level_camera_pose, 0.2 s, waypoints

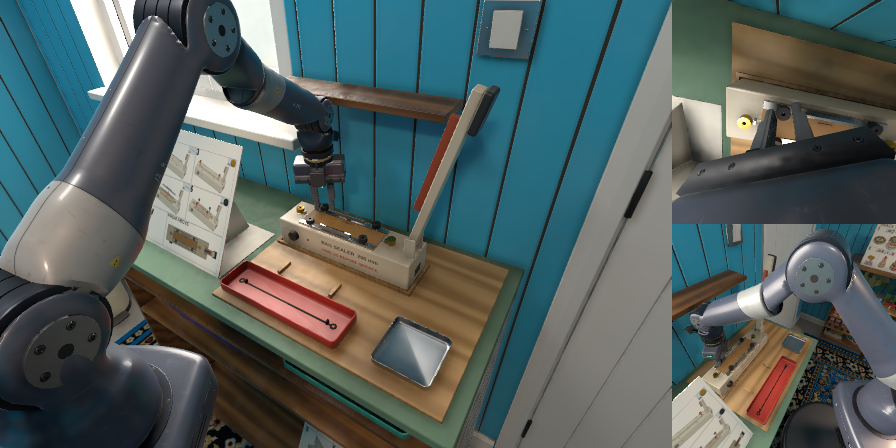R -56 495 762, 3 100 4, 100 -3 -9, 24. Base. Camera 600, -3 59 81, 100 6 0
R486624440503600504600497491024 B500500500

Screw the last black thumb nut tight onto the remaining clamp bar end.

R486624440503600505593496538024
